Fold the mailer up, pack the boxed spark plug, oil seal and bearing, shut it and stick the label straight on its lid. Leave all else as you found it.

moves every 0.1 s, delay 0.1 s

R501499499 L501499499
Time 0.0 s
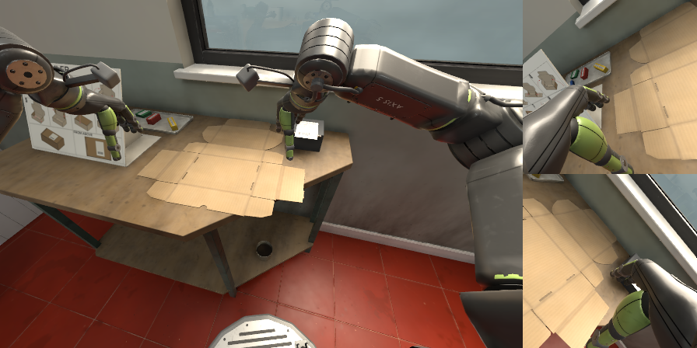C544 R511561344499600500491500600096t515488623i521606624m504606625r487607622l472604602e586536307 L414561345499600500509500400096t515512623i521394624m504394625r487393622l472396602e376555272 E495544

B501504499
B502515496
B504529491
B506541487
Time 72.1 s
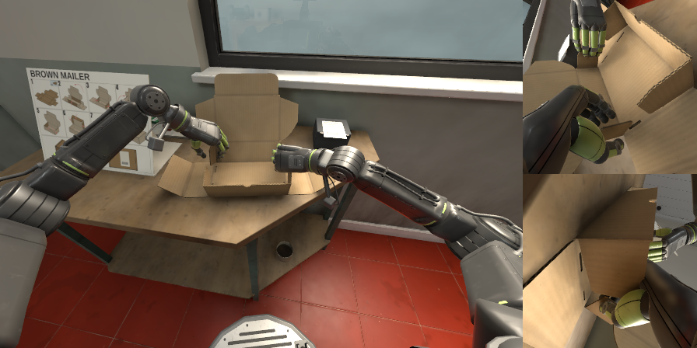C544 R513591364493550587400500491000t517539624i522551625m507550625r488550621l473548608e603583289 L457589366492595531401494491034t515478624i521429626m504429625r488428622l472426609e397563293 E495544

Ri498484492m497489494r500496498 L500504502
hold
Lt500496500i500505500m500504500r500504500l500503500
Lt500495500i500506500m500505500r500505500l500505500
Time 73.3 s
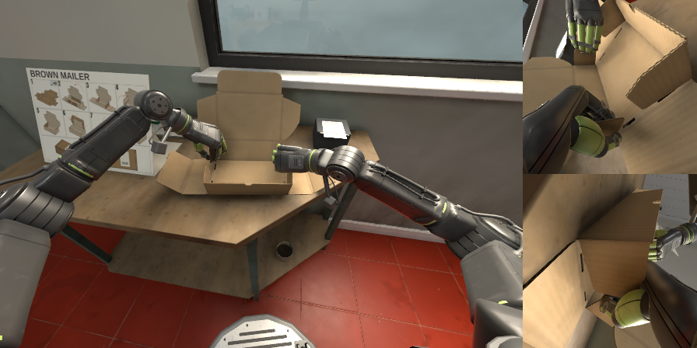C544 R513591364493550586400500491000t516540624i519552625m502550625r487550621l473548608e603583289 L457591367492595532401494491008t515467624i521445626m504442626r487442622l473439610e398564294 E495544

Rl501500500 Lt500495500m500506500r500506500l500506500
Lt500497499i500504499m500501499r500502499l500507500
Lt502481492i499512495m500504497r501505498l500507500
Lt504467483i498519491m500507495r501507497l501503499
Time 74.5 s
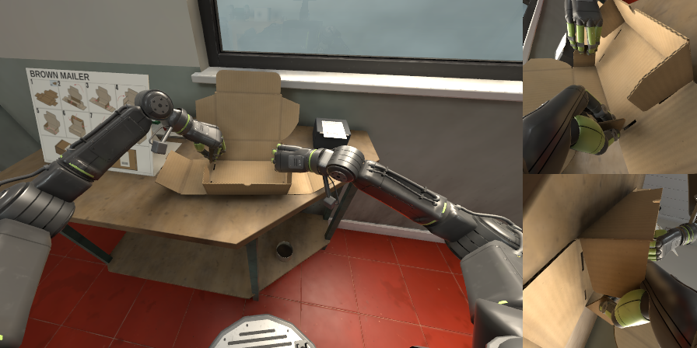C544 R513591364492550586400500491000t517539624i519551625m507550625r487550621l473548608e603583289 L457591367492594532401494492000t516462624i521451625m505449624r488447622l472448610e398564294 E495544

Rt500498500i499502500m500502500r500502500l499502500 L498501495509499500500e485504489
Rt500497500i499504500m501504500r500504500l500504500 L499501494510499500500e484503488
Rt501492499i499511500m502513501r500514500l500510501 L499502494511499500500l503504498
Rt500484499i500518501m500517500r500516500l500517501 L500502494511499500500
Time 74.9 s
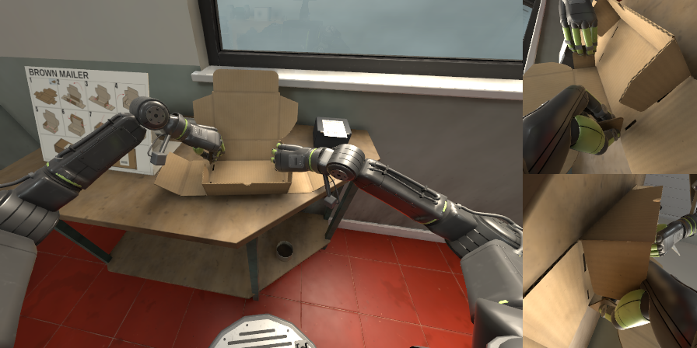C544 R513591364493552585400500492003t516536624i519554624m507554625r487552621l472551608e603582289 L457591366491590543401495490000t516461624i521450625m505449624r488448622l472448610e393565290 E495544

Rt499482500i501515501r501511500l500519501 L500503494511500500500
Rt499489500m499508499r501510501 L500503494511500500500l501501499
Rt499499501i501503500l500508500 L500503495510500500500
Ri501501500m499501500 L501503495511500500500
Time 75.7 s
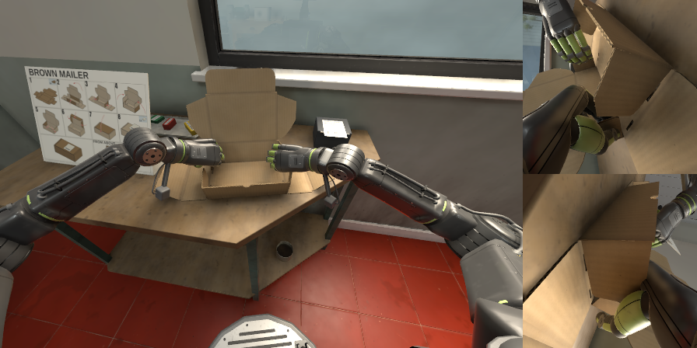C544 R513592364493552585400500492032t515523624i520570625m504570625r488571622l472572609e603582289 L457594363490572568401498489000t516461624i521450626m505449624r488449621l474449609e384571280 E495544

Ll499500500
L501499500501500500500
hold
L500499499
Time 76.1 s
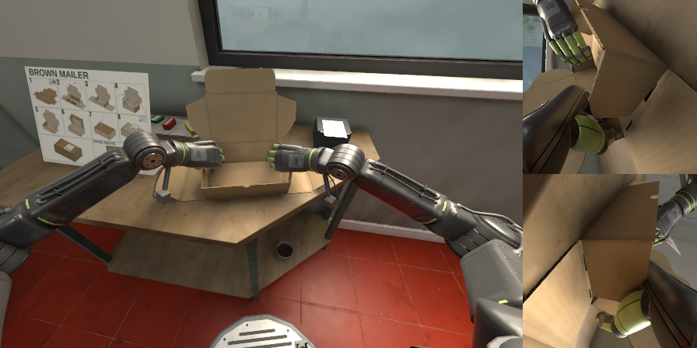C544 R513592364493552585400500492032t515523624i520570625m504570625r488571622l472572609e603582289 L457594363490571570401498488000t516461624i521450626m505449624r488449621l473449609e384572279 E495544

R501502500
R501493492 L500499499
R501483484t500496500i501505500m500505500r500505500l501505500
R501477482500503501500t500484500i501516500m500516500r500516500l501516500 Lr500502499l500501500
R500476483497505503500r500513500
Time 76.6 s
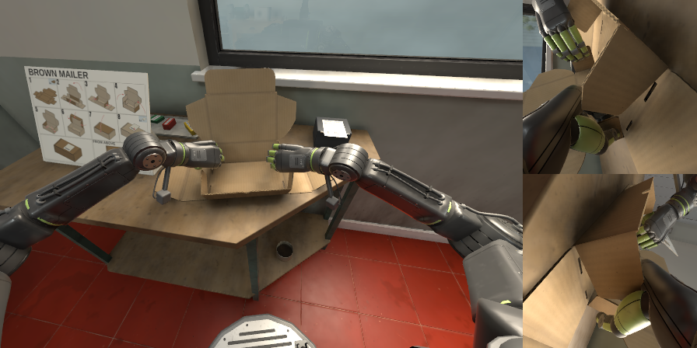C544 R513588360493552585400500492033t515523624i521571625m504571625r488572622l472573609e604581288 L457594362491571570401498488000t516461624i521450626m505449624r488449621l473449609e384572278 E495544

R498478487492509505500i500511500r500511500
R496480490489513506500
R495481492487516507500
R495482493485517508500 Ll501502499
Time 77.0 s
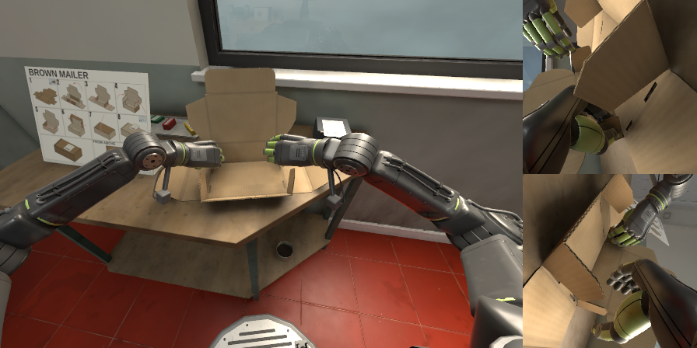C544 R513580354500560580400493505064t515508624i521586626m504586625r488586622l473588609e602579292 L457594363490571570401498488000t516461624i521450626m505449624r488449621l473449609e383572279 E495544

R495482494485518509500
R495482494485518509500
R495482493485517508500
R495483493486518509500
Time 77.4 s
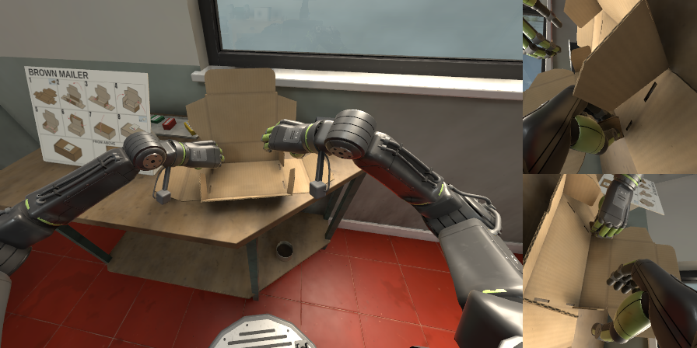C544 R511573351509577563407485533064t515507624i521586626m504586625r488587622l473588609e592577300 L457594362490571570401498488000t516461624i521450626m505449624r488449621l473450609e384572278 E495544

R495487491487518510500
R494489489488518510500
R492491487490519510500
R491494485491519511500
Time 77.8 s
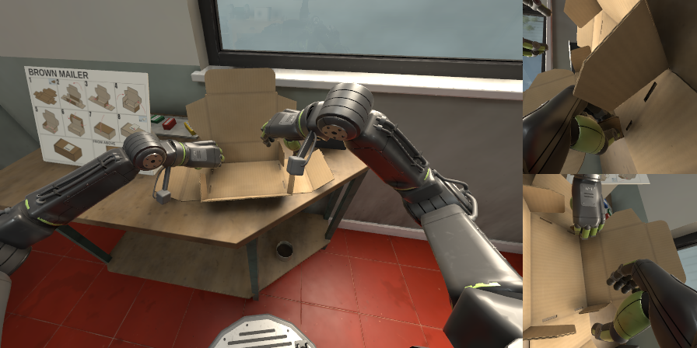C544 R509568347511590542421482559064t515507624i521586626m504586625r488587622l473588609e584573306 L457594362490571570401498488000t516461624i521450626m505449624r488449621l473450609e384572278 E495544

R491496484492520512500e489491507
R491496484492520512500e494482507
R491496484492520512500e495479507
R490498483492519511500e494480507
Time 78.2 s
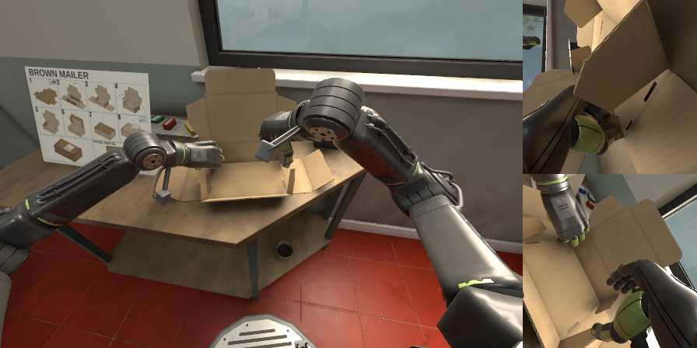C544 R505567340505596528446479582064t515507624i521586626m504586625r488587622l473588609e578569310 L457595362490571570401498488000t516461624i521450626m505449624r488449621l473450609e384572278 E495544

R485503483494515509500e492480506
R479510483496511507500e489483506 Lt504464480i497526486r500501500l502501499
R473517484498507505500e485482506
R470524486499503502500e483481506
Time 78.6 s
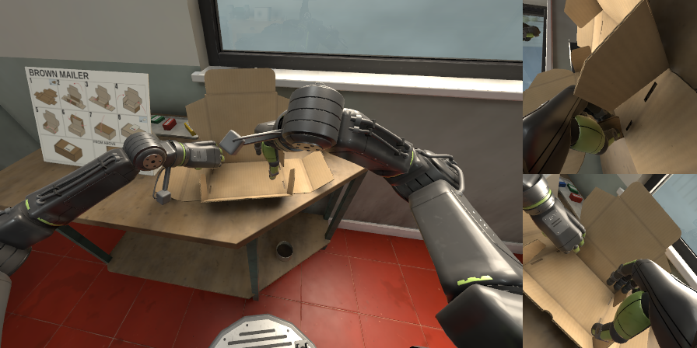C544 R498569332496598518469482593064t515507624i521586626m504586625r488587622l473588609e574561313 L457595362490571570401498488000t516461624i521450626m505449624r488449621l474450609e384572278 E495544

R474529490e488490505 Lm499507496r500502499l501500500
R482533495e489504502
R490529503
R494522510
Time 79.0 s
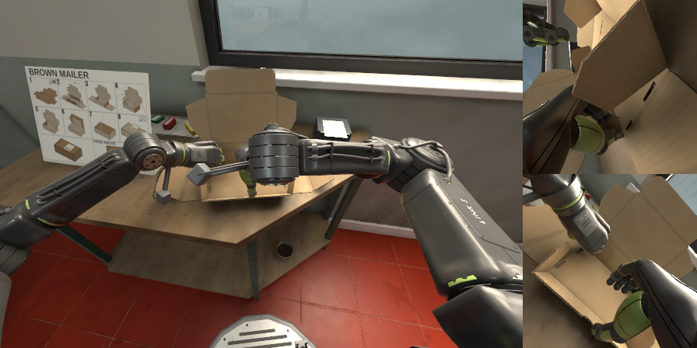C544 R487581328496598517472483594064t515507624i521586626m504586625r488587622l473588609e569557315 L457595362491571570401498488000t516462624i521450626m504449624r488449621l474449609e384572278 E495544

R497509517 Lm501506496l499500500
R500497522
R501491522
R501492520t500505500
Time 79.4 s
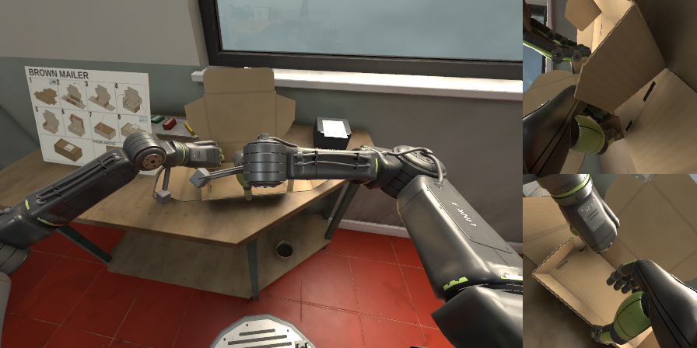C544 R485586335495599516472483594069t515503624i521586626m504586625r488587622l473588609e569560315 L457595363490571570401498488000t516462624i521450626m504450624r488450621l474449609e384572278 E495544

R500493517t501508501
R500494515t501509501
R501496509t501509501
Rt501509500
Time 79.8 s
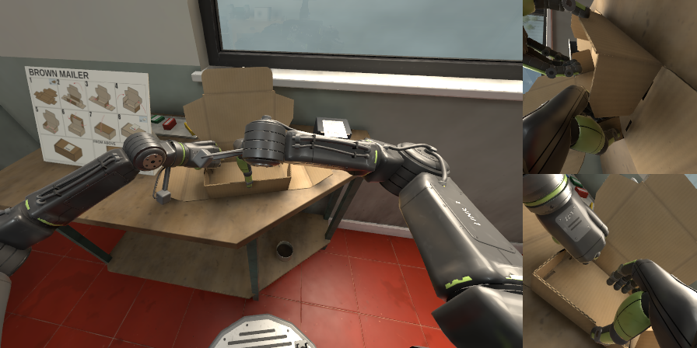C544 R485583343495599516472483594068t514503624i521586626m504586625r488587622l473588609e569559315 L457595363490571570401498488000t516462624i521450626m504450624r488450621l474449609e384572278 E495544

R501499500t502509500
hold
Rt502508500
L502499497502501500500
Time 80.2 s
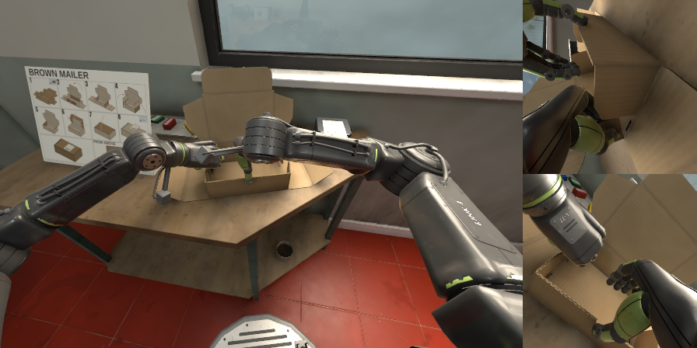C544 R485583344495599516472483594065t514507624i521586626m504586625r488587622l473588609e569559315 L456595363490571570401498488000t516462624i521450626m504450624r488450621l474449609e384572278 E495544

L502501496506501500500
L503503495509500500500
L503503494510500501500
Rt502506500 L502503494511501501500
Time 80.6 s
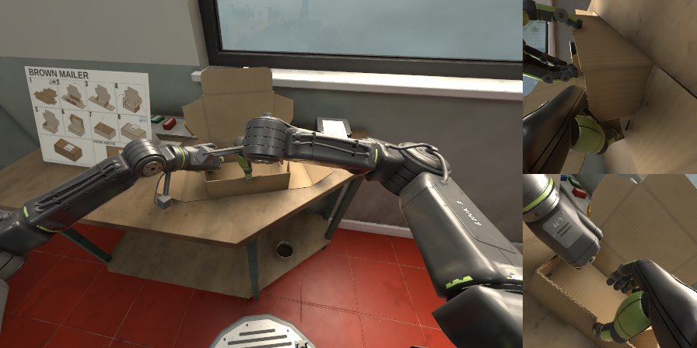C544 R485583344495599517472483594063t514508624i521586626m504586625r488587622l473588609e569559315 L457596362490566575401499488000t516462624i521450626m504450624r488450621l474449609e383574276 E495544

L502504495511501500500
L503504495509501500500
L503504496505500501500
Rt503504500 L502505497503500501500
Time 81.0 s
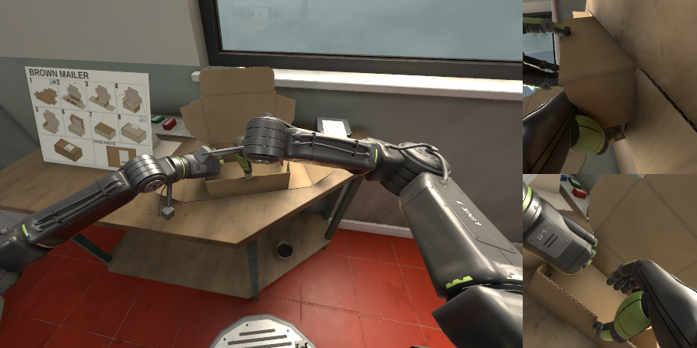C544 R485583344495598517472483594063t515509624i521586626m504586625r488587622l473588609e569559315 L457596362490555583401501488000t516462624i521450626m504450624r487450621l473449609e381578272 E495544

Lt503464480i497527485m501506497r500501500
L502504497
R500498499t501503500i500498500m500498500r500498500l500498500
R500488497t500506500m500499500r500494500l500495500
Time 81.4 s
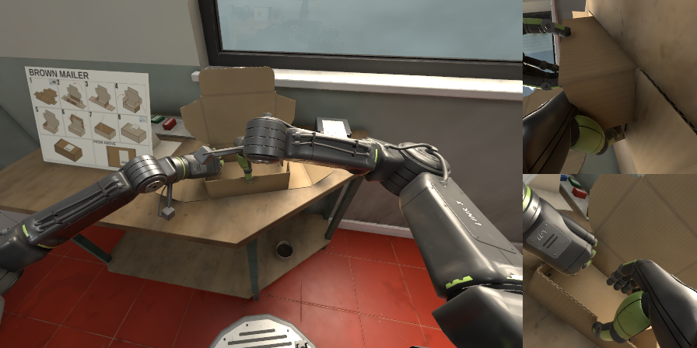C544 R485583344495598517472483594063t515509624i521586626m504586625r488587622l473588609e569559315 L457596361490556583401500488000t516462624i521450625m505450624r487450622l473449609e381578272 E495544

R501476495500499500500t500509500i500497500m500498500e500484501
R505474495501495500500t499499500i500499500r500500499l500501500
R511479498502490499500
R518489502502484498500r500503500
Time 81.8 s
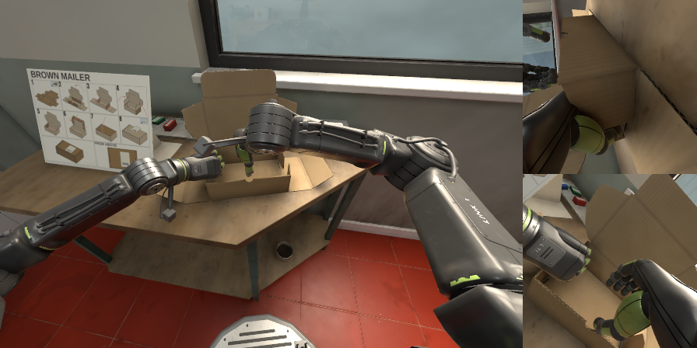C544 R486576342495598517467482592056t515513624i521584626m504584625r488583622l473586609e570555315 L457597361490555583401501488000t516462624i521450625m505449624r487449622l473449609e381579272 E495544

R522493505502480498500
R524497506503478498500
R523497506503477498500
R523498506503477498500
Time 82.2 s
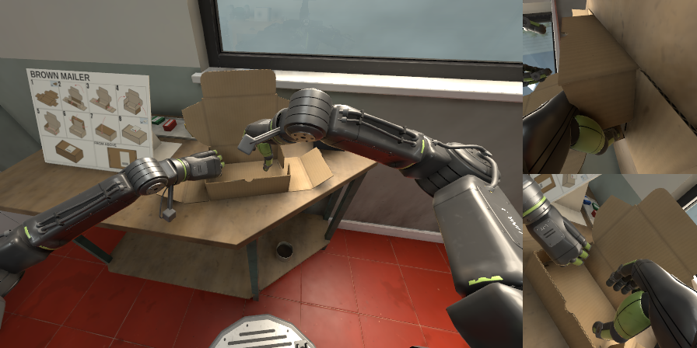C544 R495574345493598520440480577060t515509624i521584626m504584625r488585622l473587609e584556310 L457597361490556583401501488000t516462624i521450625m505449624r487449622l473449609e381579272 E495544

R524497506503477498500
R524497506503476497500
R524497506503476497500
R523497506503477498500
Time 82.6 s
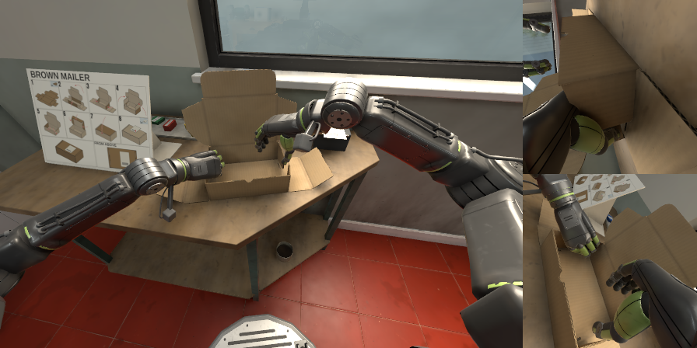C544 R505573348489597521416480551060t515509624i521584626m504584625r488585622l473587609e596558303 L457597361490555583401500488000t516462624i521450625m505449624r487449622l473449609e381579272 E495544

R523498506503477498500
R525499506503478497500
R526500505503480498500
R530502504503483499500
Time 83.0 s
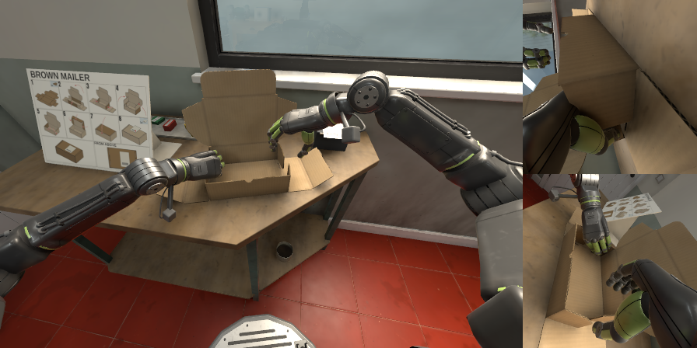C544 R515572351485596522404481519060t515509624i521584626m504584625r488585622l473587609e601559298 L457597361490555583401500488000t516462624i521450625m505449624r487449622l473449609e381579272 E495544

R533505503502487500500 Lt503464481r501502500l501501499
R538509502501491502500
R541512501501495503500
R544513501501498503500
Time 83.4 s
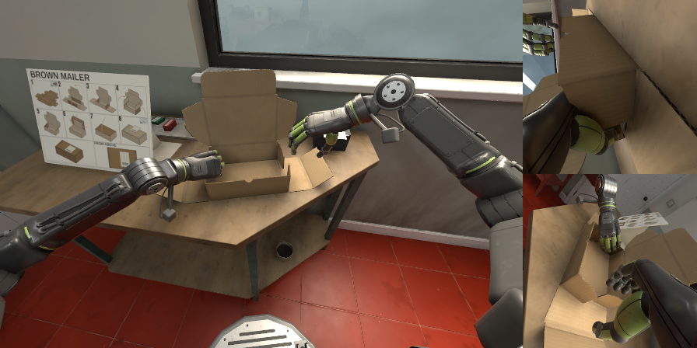C544 R530575352480595522402479502060t515509624i521584626m504584625r488585622l473587609e606562293 L457597361490556583401500488000t516462624i521450625m505449624r488450622l474449608e381579272 E495544

R543513500500499504500
R527509499
R509503499
Lm499505498r500503499l501500500
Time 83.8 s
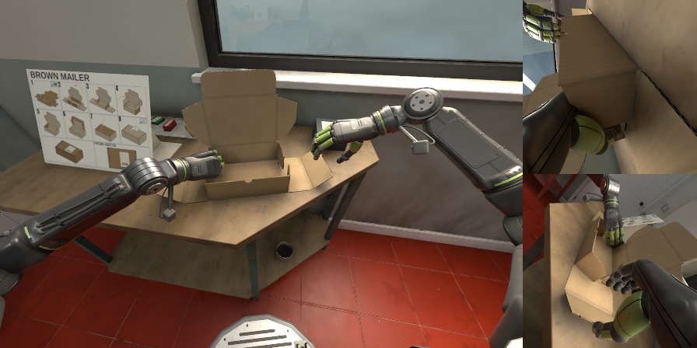C544 R544580353475594522403474500060t515509624i521584626m504584625r488585622l473587609e613565284 L457597361490555583401500488000t516462624i521450625m505449624r488450622l474449608e380579272 E495544

hold
hold
hold
Ll499500500
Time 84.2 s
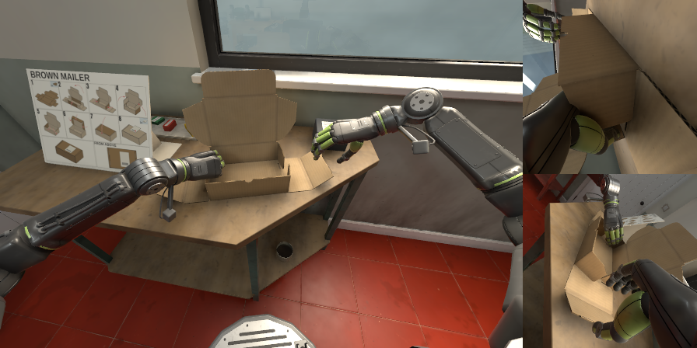C544 R544580353475594522403475501060t515509624i521584626m504584625r488585622l473587609e613565284 L457597361490556583401500488000t515462624i521450625m503449625r487450623l475448608e381579272 E495544

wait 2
L499506498502500500500
L499507497500500500500m501505497r500504498l499500500
L499507497499500500500
R499499499 L500507497500500500500
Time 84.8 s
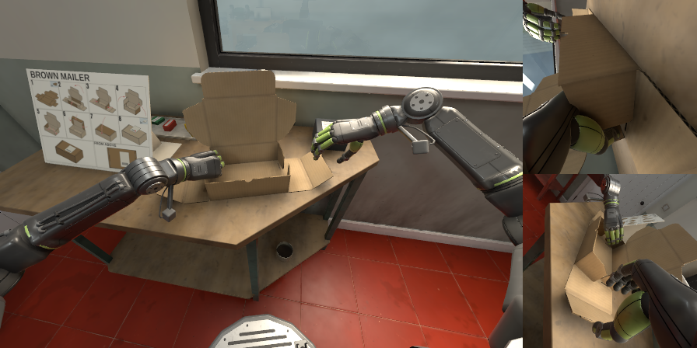C544 R544580353475594522403475501060t515509624i521584626m504584625r488585622l473587609e613565284 L457598361491557581401501488000t515462624i521450625m503449625r487450623l473448608e381578272 E495544

L499507497500500501500
hold
Li497528484
L499506497502500500500
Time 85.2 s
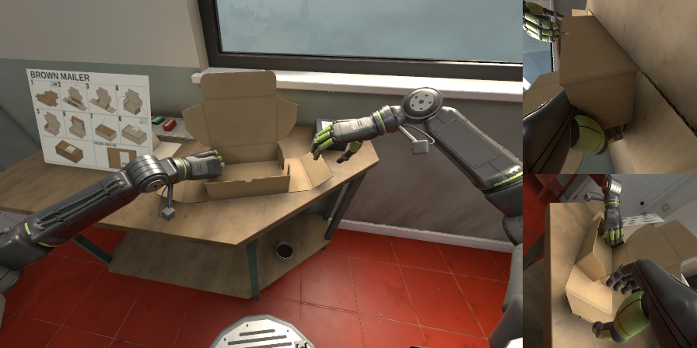C544 R544580353475594522403475501060t515509624i521584626m504584625r488585622l473587609e613565284 L457598361491559580401500488000t515462624i521450625m504450624r487451622l473448608e381578273 E495544

hold
hold
R496509508500495499500e491508511
R493520515500491499500e483513519
R490525514500492499500 L499507497500500500500
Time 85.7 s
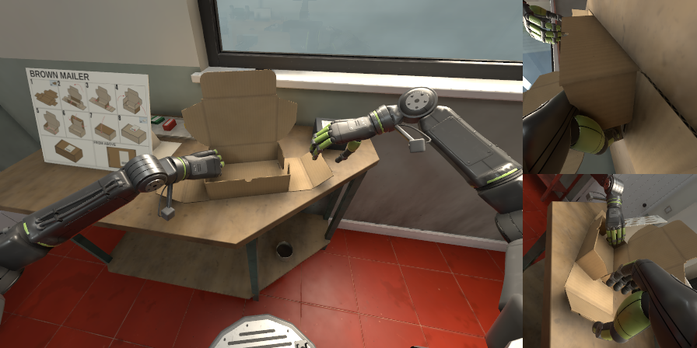C544 R543582355475595520403475496060t515509624i521584626m504584625r488585622l473587609e612565286 L457597361491559580401500488000t515462624i521450625m504450624r487450622l473448608e381577273 E495544

R488523507500496498500 L500508496
R482517500500498498500 L499508496500500500500
R477510497 L499508496
R476508496501500498500 L499508497
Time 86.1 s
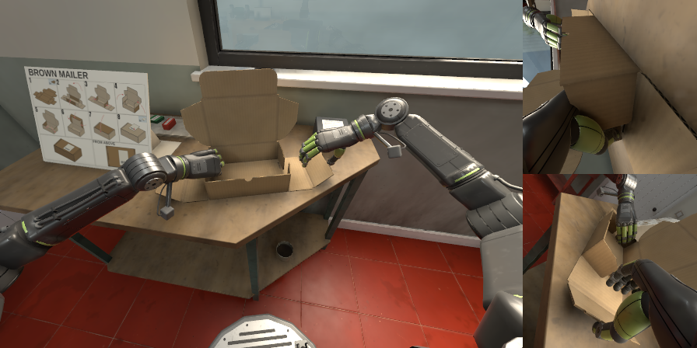C544 R537590358475595519403477490060t515509624i521584626m504584625r488585622l473587609e606569291 L457597360491560579401500488000t515462624i521450625m504450624r487451622l473448608e381577273 E495544

R478509496t501501500
R481509497
R484507497500500501500
R487500497500500503500
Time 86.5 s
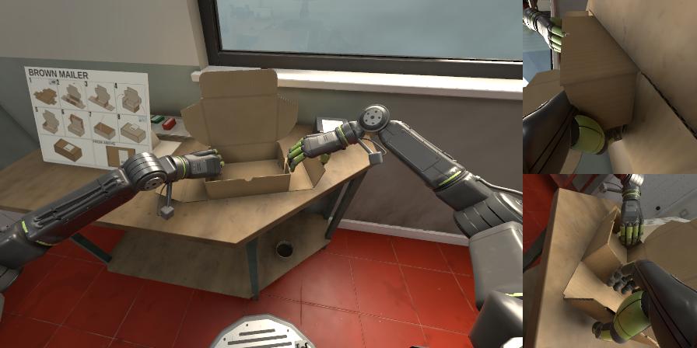C544 R528594357477595519403478490060t515509624i521584626m504584625r488585622l473587609e603572294 L457597360491560579401500488000t515462624i521450625m504450624r487451622l473448608e381577273 E495544

R489491498500500505500
R490484498500499508500
R491479498500498510500t500507501
R490477498500497511500i500498500m500499500r500494500l500494500
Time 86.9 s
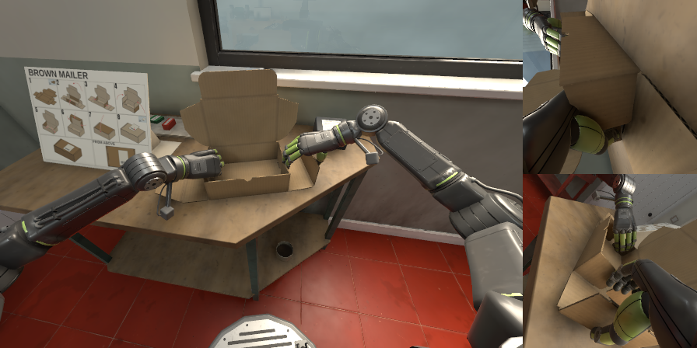C544 R524590356469593519405470489067t515502624i521584626m504584625r488585622l473587609e602573294 L457597360491561579401500488000t515462624i521450625m504450624r487451622l473448608e381577273 E495544

R487477498499497512500t501519500i500493499m500496499e497500503
R483479499499498509500t502532498i499487499m500493499
R480482500500498506500t501526499i500493499m500496499r500498500
R476486499t501513499i500500501m500500501
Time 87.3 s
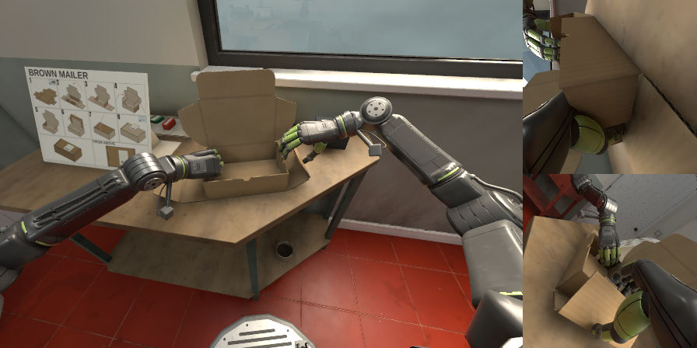C544 R519580356456588517410458487051t515511624i521575625m504579624r488579622l473581609e601572296 L456597360490560579401500488000t515462624i521450625m504450624r487452621l473448608e380577273 E495544

R474493499500500501500t500497500i500508501m500504501r500503500l500504500 Lt503464481i497529483m500503499
R474498499500500499500i500508501m500503501
R481502500499500499500t499493501i500506500l499503500
R491505501t499494501i500502500
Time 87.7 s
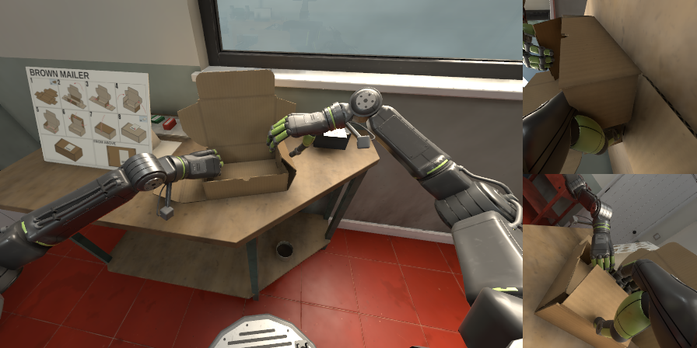C543 R510575355456588517410458486052t516515624i521581626m504582625r488582622l473585609e597571300 L456597361490560579401500487000t515462624i521450625m504450624r487452621l473448608e381577274 E495544

Rt498494501l500499500
Rt498493501i500499500l500499500
R500500501500500500500 L500500501500500500500
Rt498493501
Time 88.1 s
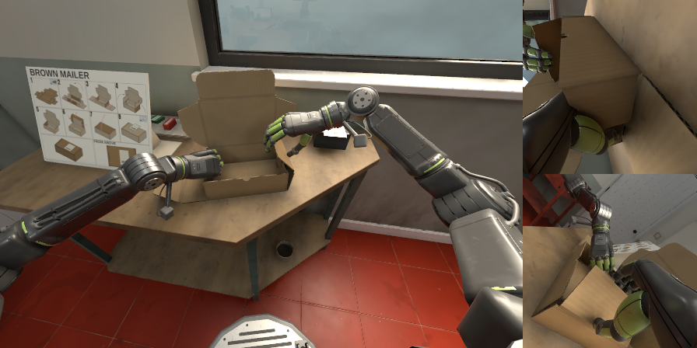C543 R510575355457589517410459487054t516513624i521582626m504582625r488582622l473584609e596570301 L456597361490561579401500487000t515462624i521450625m504450624r487452621l473448608e381577274 E495544

hold
hold
Rt499500500
R500502500t499501500 L501503499
R497506501t499502500 L502507498502501500500
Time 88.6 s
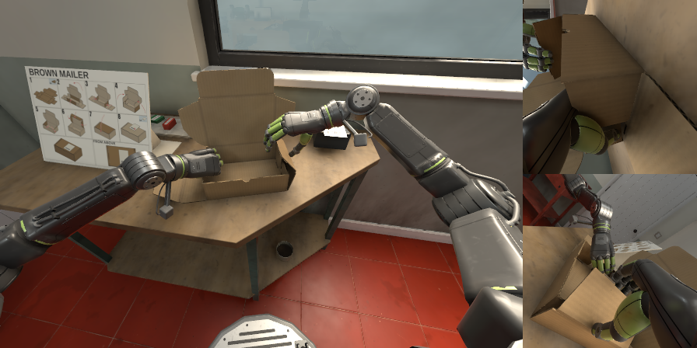C544 R510574355457589517410459487060t515507625i521582626m504582625r488582622l473584609e596570301 L456597360490561579401500487000t515462624i521450625m504450624r487451622l473448608e381577273 E495544

R495510502t499503500 L502511497502502500500
R495509502t500503499 L502512497
Lt505462478i498523488m501507495r502506497
Rt501504500 L502511498502501501500
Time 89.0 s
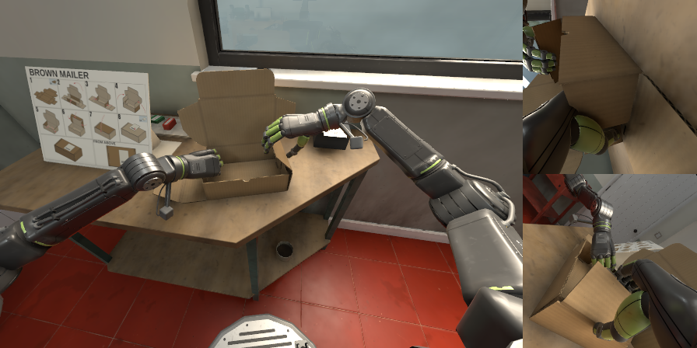C543 R508576355457589517410459487059t513509625i521582626m504582625r488582622l473586609e595571301 L456597360491561579401501488000t515462624i521450625m504450624r487452622l473448608e381577273 E495544

R500503500499500501500t501504500
Rt502505500l499496500
hold
R505499501t502506500l500495501
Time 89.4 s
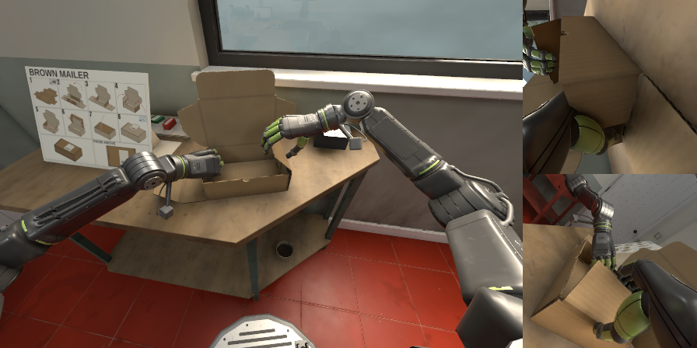C544 R508577355456588517410458486058t513509624i521582626m504582625r488582622l473587609e595571301 L457597360490561579401500488000t515462624i521449626m503451623r488452621l473448608e381577274 E495544

R515491502500500500500t503506500l500495501
R526483503t502502501i500496500m500495500r500495500
R535478502502502501500l500499500
R541480502504504501500t499498500i500495500m500495500r500495500
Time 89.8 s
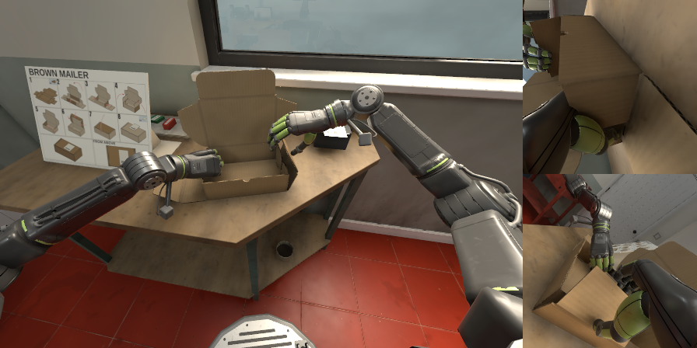C544 R514573356457588517410459486054t516513624i521582626m504581625r488581622l473583609e597570300 L457597360490561578401500488000t515461623i521449626m503450623r488452621l473448608e381577273 E495544

R545485502504504501500i500495500m500495500r500495500e523492482
R546492502503503500500t500503500i500497500m500499500l500499500e522492481
R546499502503502501500t501522497i500489498m500494499
R538508502502502502500t500506500i500498500m500499500l500495500
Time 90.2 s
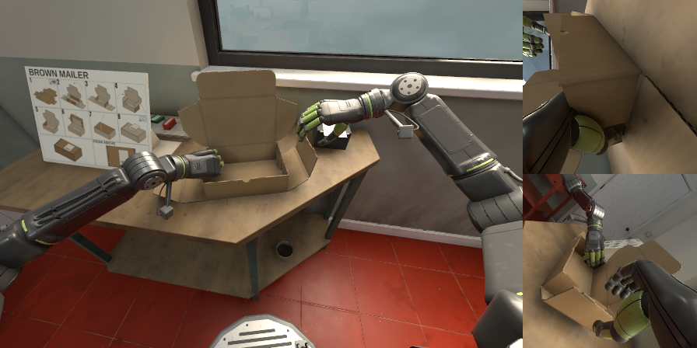C544 R533567357457587525410458489049t515511624i521575626m504575625r488575622l473583609e606566292 L457597360491561579401500488000t515461623i521449626m503450623r488452621l473448608e381577274 E495544

R523519501502502502500t500504500l500495500
R506525499502501502500l500495500
R490523498501500502500l500497500
R479518498501500502500
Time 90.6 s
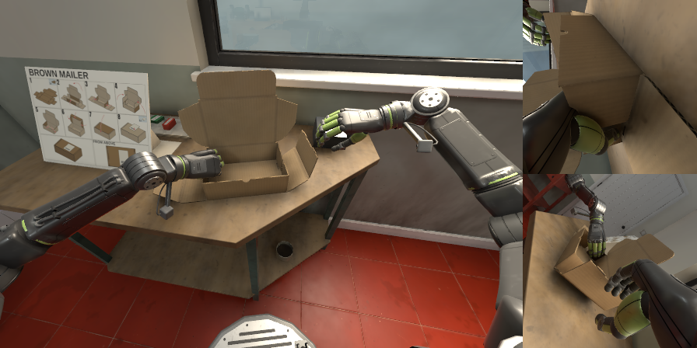C544 R543574358454584529411455489038t515520624i521573626m504573625r488574622l473578609e611570285 L457597360491561579401500488000t515461623i521449626m503450623r488452621l473448608e381577274 E495544

R472512497501500502500
R470507496500499502500
R469506497499498502500
R469505499499497503500e488505512
